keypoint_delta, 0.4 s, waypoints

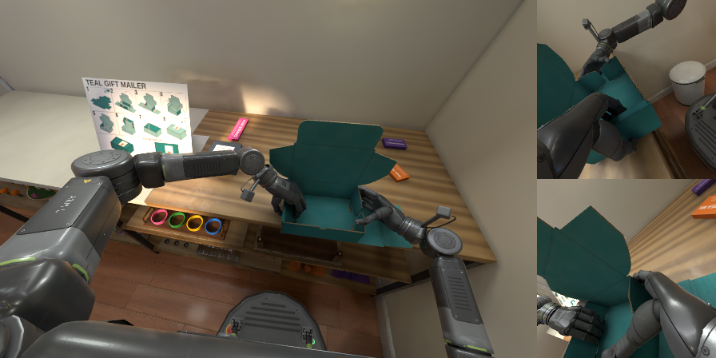R 257 499 306, -98 11 15, 17 15 97, 96, tips 19 -23 117, 21 118 116, 4 117 119, -13 119 115, -28 109 98. L 57 540 297, 6 99 -13, -98 8 18, 32, tips 16 -26 124, 21 -72 125, 4 -73 125, -12 -72 121, -27 -73 109. Base. Head 6 48. Camera 1366, 0 78 63, 100 1 0

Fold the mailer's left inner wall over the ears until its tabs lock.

R500492499501500498499497499t495500500i500499500m500501499r500500500l500500500 L492504519532488449470491459t503464487i499524493m500515497r500507499l500507500 B500500500
